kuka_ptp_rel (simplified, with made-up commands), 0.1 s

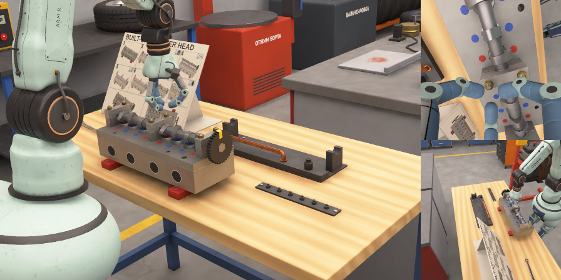R joints 5 1 125 2 44 -125, 340 -28 175, 0 1 -100, -49 87 0, 21, tips 0 -18 132, 16 10 133, -16 10 132. Torso joints 244. Base. Camera -793 -885 655, 78 50 -38, 51 -86 -6

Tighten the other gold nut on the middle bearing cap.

PTP_REL {A1 0.04, A2 1.01, A3 0.30, A4 0.22, A5 -1.19, A6 -2.28}
GRIP(20.7)
